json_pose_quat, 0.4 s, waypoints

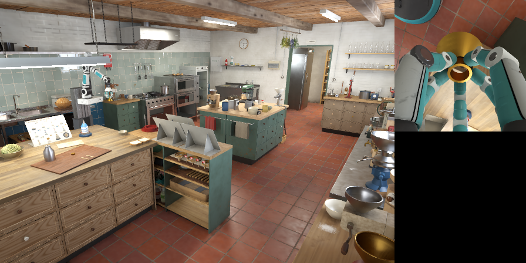R 488 4 359, 0 0 -100, 77 -64 1, 26, tips 0 -22 146, 20 -7 146, 12 17 146, -12 16 146, -21 -7 147. Base. Camera 3151 -2872 975, -38 88 -30, 92 40 0
{"arm": {"position": [0.488, 0.004, 0.359], "rotation": [0.002, 0.906, 0.423, 0.001], "gripper": 0.026, "thumb": [0.000, -0.022, 0.146], "index": [0.020, -0.007, 0.146], "middle": [0.012, 0.017, 0.146], "ring": [-0.012, 0.016, 0.146], "little": [-0.021, -0.007, 0.147]}, "base": [0.000, 0.000, 0.000]}

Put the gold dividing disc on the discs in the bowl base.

{"arm": {"position": [0.489, 0.001, 0.359], "gripper": 0.011, "thumb": [0.001, -0.010, 0.141], "index": [0.010, -0.002, 0.141], "middle": [0.006, 0.008, 0.141], "ring": [-0.003, 0.002, 0.138], "little": [-0.013, -0.005, 0.143]}, "base": [0.026, -0.060, -0.080]}
